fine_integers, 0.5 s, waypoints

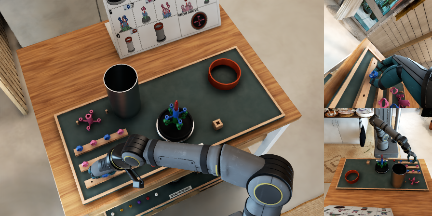R 432 251 40, 17 -4 -99, 24 97 0, 16, tips 13 26 104, 20 55 105, 5 53 104. Base. Camera 103 209 968, 43 -19 -88, -41 -91 -1
43196,25107,3988,3662,29484,-335,1565,1327,2560,10398,1957,5495,10502,521,5277,10416,0,0,0

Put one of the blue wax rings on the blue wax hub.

43342,24235,5965,3661,29482,-337,0,1417,3705,10063,1942,4896,10344,530,4889,10304,-1,5,-1
